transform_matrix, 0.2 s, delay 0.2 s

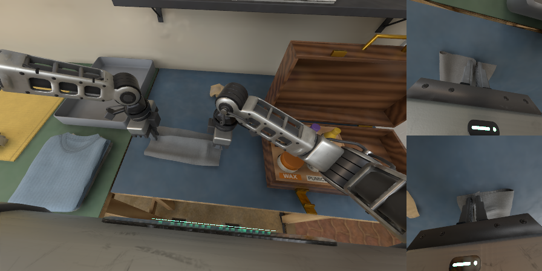R 375 -22 15, 0 7 -100, -100 6 0, 9. L 388 204 15, 0 -7 -100, 100 -4 0, 9. Base. Head 5 58. Camera 109 6 487, 53 5 -85, 9 -100 0
right matrix: -0.060 -0.998 0.001 0.375 -0.996 0.060 0.068 -0.022 -0.068 0.003 -0.998 0.015; gripper: 0.009
left matrix: 0.044 0.999 -0.004 0.388 0.997 -0.045 -0.069 0.204 -0.069 -0.001 -0.998 0.015; gripper: 0.009
base: 0.000 0.000 0.000
head: 0.087 1.011

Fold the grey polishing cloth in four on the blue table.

right matrix: -0.061 -0.998 0.007 0.382 -0.996 0.062 0.068 -0.022 -0.069 -0.002 -0.998 0.015; gripper: 0.022
left matrix: 0.053 0.999 -0.005 0.395 0.996 -0.053 -0.069 0.204 -0.069 -0.001 -0.998 0.013; gripper: 0.022
